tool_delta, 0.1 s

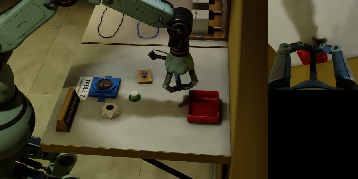R 90 960 1127, -1 100 0, 78 1 62, 6, tips 0 -16 132, 4 5 132, -9 6 130. Base. Camera 1037, -4 65 76, 100 6 0

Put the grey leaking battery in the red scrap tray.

R454526503500499483494t500505497i495494495m503498497 B500500500
